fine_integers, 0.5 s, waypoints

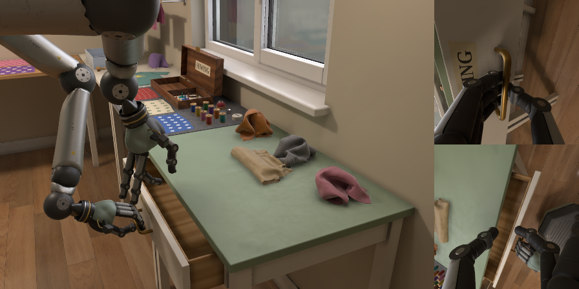R 462 -190 905, 35 1 -94, -88 -34 -33, 26, tips 0 -23 145, 23 102 129, 0 21 147, -23 103 129. L 424 -5 659, 86 0 -51, -51 0 -86, 0, tips 0 3 143, 23 -3 145, 0 -4 145, -23 -3 145. Base. Camera 237 -996 1327, 38 84 -39, 91 -41 -1
46178,-19037,90492,-23780,16654,-4226,2622,0,-2276,14527,2303,10230,12938,0,2116,14654,-2303,10295,12891,42404,-547,65907,-15914,15905,-9007,0,0,315,14292,2303,-290,14498,0,-370,14536,-2303,-283,14483,0,0,0

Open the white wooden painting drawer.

46116,-19035,90521,-23779,16653,-4243,2641,0,-2292,14522,2303,10223,12945,0,2127,14649,-2303,10295,12907,29931,-685,66145,-16204,16177,-8776,0,0,-1524,13262,2303,543,14049,0,540,14104,-2303,565,14085,16,1,0
